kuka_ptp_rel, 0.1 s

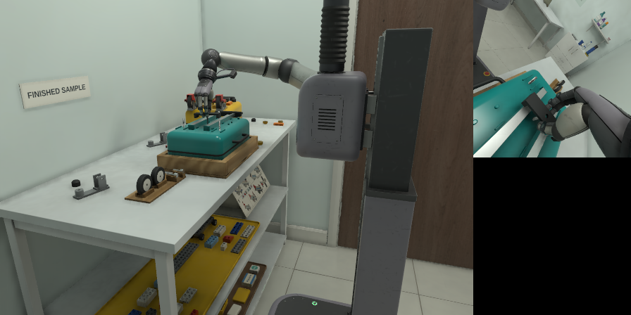R joints 107 58 85 92 -49 -79 -58, 470 -144 932, -1 0 -100, -5 100 0, 19, tips 12 22 105, 20 54 105, 6 53 106, -8 36 46. Torso joints 640. Base. Camera -35 922 1153, 33 -89 -31, -94 -35 -1

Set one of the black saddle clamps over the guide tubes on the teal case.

PTP_REL {A1 0.12, A2 0.67, A3 -0.18, A4 1.24, A5 -0.80, A6 1.29, A7 0.94}
GRIP(4.4)
